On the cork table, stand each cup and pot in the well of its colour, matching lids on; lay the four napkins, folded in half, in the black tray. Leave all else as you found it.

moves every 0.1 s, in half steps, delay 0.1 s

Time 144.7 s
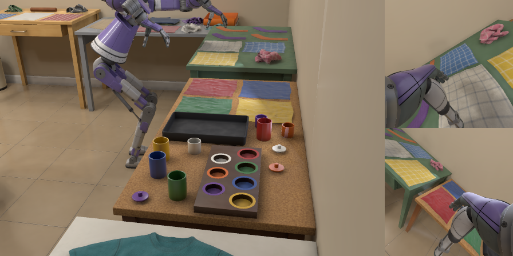C526 R452623751500600500600500502096t515488623i521606624m504606625r487607622e383562804 L539634908500600500400500498096t515512623i521394624m504394625r487393622e489609975

hold
R500494500e505488504 L500494500e499508494
R500482500e514462508 L500478500e498514486
R498464499e520440510 L500462500e494510478
R498450499e520430510 L500448500501500498500e494498475
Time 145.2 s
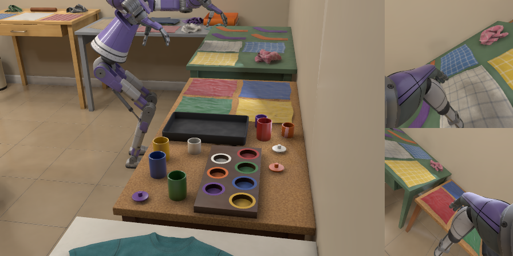C526 R452619751500600500600500502096t515488623i521606624m504606625r487607622e386556805 L539630908500600500400500498096t515512623i521394624m504394625r487393622e488611973

R500442500500500497500e519428512 L500440500e491490471
R500446500e516434509 L500446500e492484474
R500456500e512442504 L500456500500500500500e490482480
R500458500e513444502 L500458500e488482479
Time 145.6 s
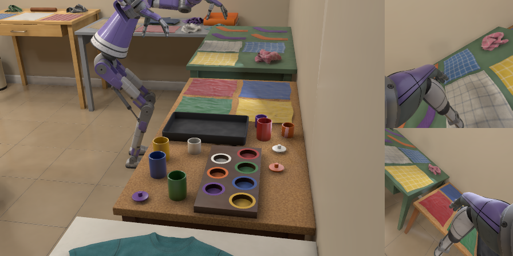C526 R452609751501600500600499502096t515488623i521606624m504606625r487607622e388545807 L539620908501600500400501498096t515512623i521394624m504394625r487393622e487609968

R500462500e513444502 L500464500e486488475
R500476500500500503500e514450498 L500482500e482498477
Re514470498 L501498498499500502500e487510480
R502502501
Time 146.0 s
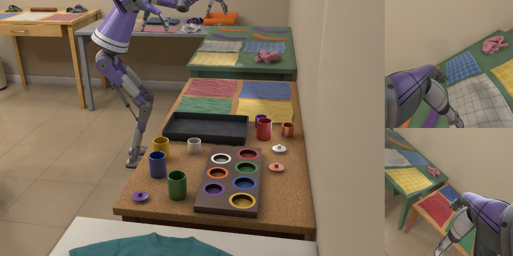C526 R452602751500600500600500502096t515488623i521606624m504606625r487607622e391534807 L539614908501600500400501498096t515512623i521394624m504394625r487393622e485606964

L500504500
L499494502501500498500
L499498502
hold
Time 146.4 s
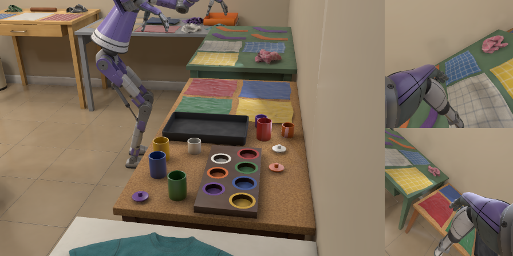C526 R452603751500600500600500502096t515488623i521606624m504606625r487607622e392533807 L539614908500600500400500498096t515512623i521394624m504394625r487393622e484608963

B500499500
B500498500
B500497500
B501495499
B501494499
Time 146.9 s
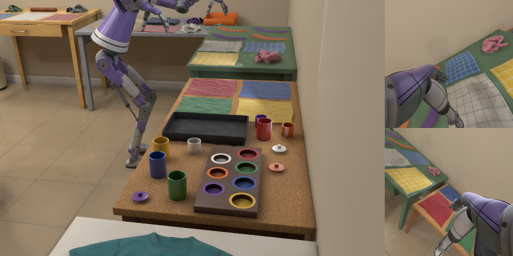C526 R452603751500600500600500502096t515488623i521606624m504606625r487607622e392533806 L539615907500600500400500498096t515512623i521394624m504394625r487393622e484608962

B501493499
B501492500
B501490499
B501489499
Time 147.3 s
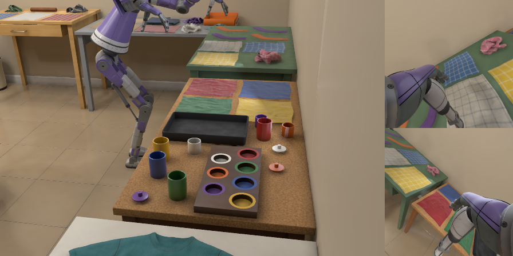C526 R453603748500600500600500502096t515488623i521606624m504606625r487607622e392533804 L539615904500600500400500499096t515512623i521394624m504394625r487393622e484608959

B501488499
B502487499
B502485499
B502484499
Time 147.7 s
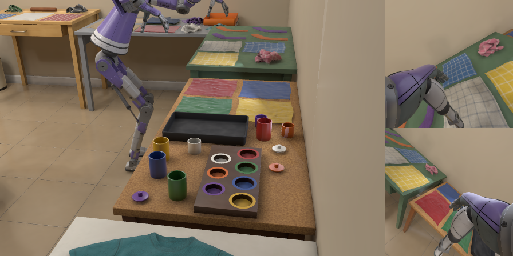C526 R453603743500600500600500501096t515488623i521606624m504606625r487607622e393533799 L540614899500600500400500499096t515512623i521394624m504394625r487393622e485608954

B502483499
B502482498
B502481498
B502480498
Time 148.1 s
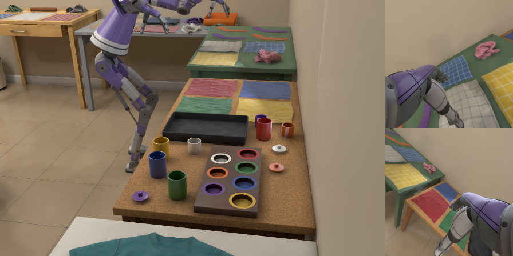C526 R453603736500600500600500501096t515488623i521606624m504606625r487607622e393533792 L541614891500600500400500499096t515512623i521394624m504394625r487393622e486608947

B502479498
B503477498
B503476498
B503475498
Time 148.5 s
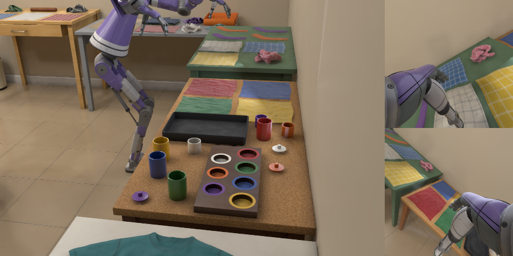C526 R453603727500600500600500500096t515488623i521606624m504606625r487607622e393533783 L541614882500600500400500500096t515512623i521394624m504394625r487393622e488608937

B503474498
B503473498
B503472498
B503472497
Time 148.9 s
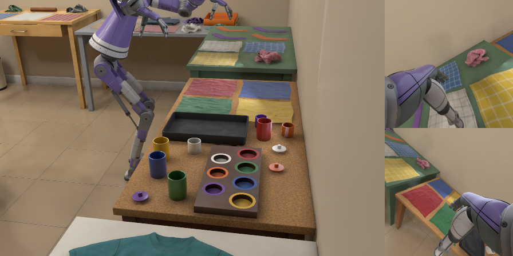C526 R453603716500600500600500500096t515488623i521606624m504606625r487607622e394533772 L543614870500600500400500501096t515512623i521394624m504394625r487393622e489608926

B503470497
B504469497
B504468498
B504468497
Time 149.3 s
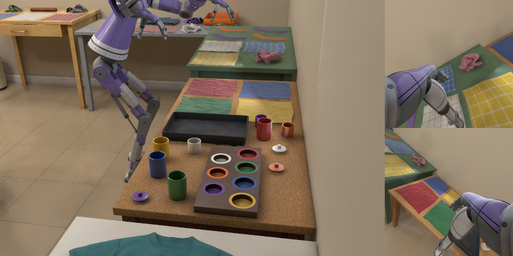C526 R453603703500600500600500499096t515488623i521606624m504606625r487607622e395532760 L544614857500600500400500501096t515512623i521394624m504394625r487393622e491608913

B503467497
B503466497
B504465497
B504464497
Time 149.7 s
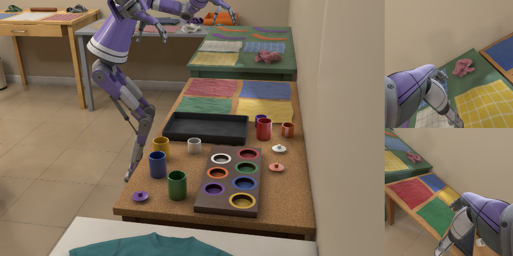C526 R453603689500600500600500498096t515488623i521606624m504606625r487607622e395533747 L545614842500600500400500502096t515512623i521394624m504394625r487393622e492608899

B505463497
B504463497
B504463497
B504463497
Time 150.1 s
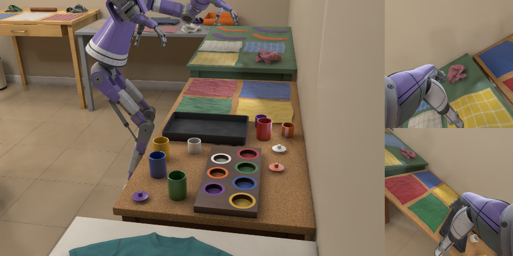C526 R453603673500600500600500497096t515488623i521606624m504606625r487607622e396533731 L547615825500600500400500503096t515512623i521394624m504394625r487393622e494608883

B505461496
B505460496
L501500496 B504460497
B504459497
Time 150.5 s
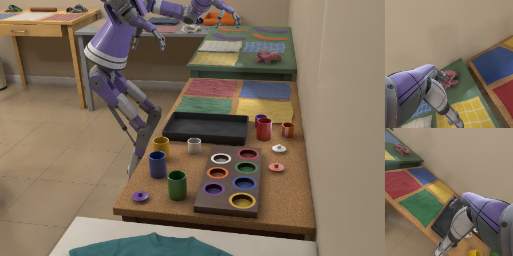C526 R453603657500600500600500496096t515488623i521606624m504606625r487607622e396532716 L548614808500600500400500504096t515512623i521394624m504394625r487393622e496608866

B505458496
B505459496
B505459496
B505457497
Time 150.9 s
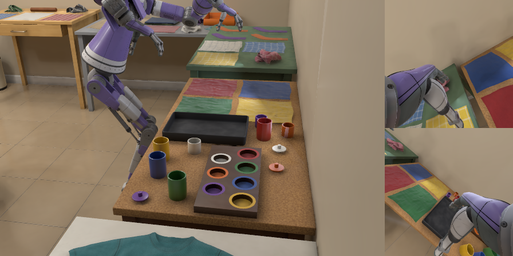C526 R452603639500600500600500495096t515488623i521606624m504606625r487607622e396533699 L549614789500600500400500505096t515512623i521394624m504394625r487393622e498608848

B505457496
B504457496
B504457496
B505457497
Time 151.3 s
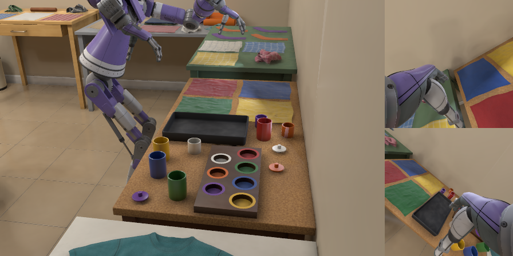C526 R452603618500600500600500494096t515488623i521606624m504606625r487607622e396533677 L550614767500600500400500506096t515512623i521394624m504394625r487393622e500608825

B505456497
B505456496
B505457496
B505457496
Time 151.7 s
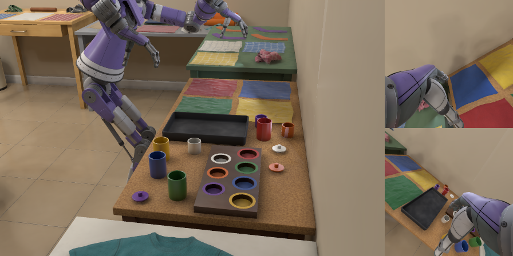C526 R451603602500600500600500493096t515488623i521606624m504606625r487607622e396532663 L550614750500600500400500507096t515512623i521394624m504394625r487393622e501608810

B505457496
B505455496
B505456496
B505456497
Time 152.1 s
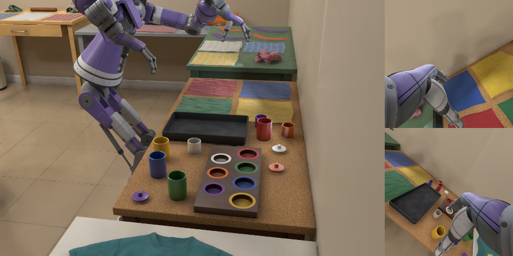C526 R450603584500600500600500492096t515488623i521606624m504606625r487607622e395532645 L551614731500600500400500508096t515512623i521394624m504394625r487393622e502608791

B505456497
B505457496
B505456496
B505457496
